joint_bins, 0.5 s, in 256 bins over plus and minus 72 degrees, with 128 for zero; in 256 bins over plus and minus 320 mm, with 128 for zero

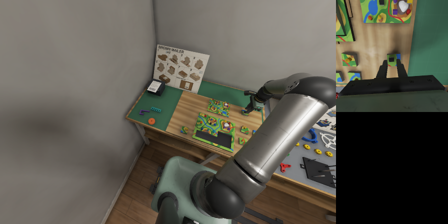R joints 21 50 6 80 -6 49 -109, 624 -189 60, 0 0 -100, 100 9 0, 25. Torso joints 526. Base. Camera -2 176 724, 51 20 -84, 37 -93 0

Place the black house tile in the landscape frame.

128 129 128 129 128 127 128 57 128 128 128 128
